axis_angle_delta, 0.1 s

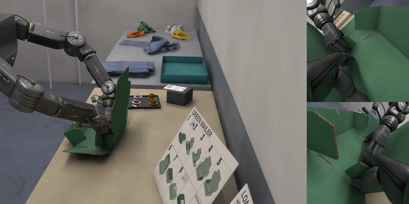R 523 -139 17, 1 0 -100, 20 98 0, 0, tips 13 33 104, 14 43 105, 4 44 104, -11 43 102, -22 41 91. L 530 -6 13, 0 -1 -100, -2 100 -1, 81, tips 12 23 96, 18 -101 97, 3 -101 98, -10 -101 95, -23 -95 80. Base. Camera 678 -1642 787, 4 93 -36, 100 -3 2

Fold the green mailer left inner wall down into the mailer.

right position: -0.1 -0.2 -0.3; rotation: 0.59 0.22 -0.78 0.6; thumb: 0.8 2.0 -0.9; index: 0.2 -1.3 -0.5; middle: 0.0 -0.4 -0.2; ring: 0.1 -0.1 0.0; little: 0.0 0.0 0.0
left position: -1.7 1.3 6.3; rotation: 0.65 0.28 -0.70 0.8; thumb: 0.0 -0.3 0.2; index: 0.0 1.3 0.8; middle: 0.0 1.1 0.7; ring: 0.0 1.1 0.7; little: 0.0 1.0 0.7
base: 0.0 0.0 0.0
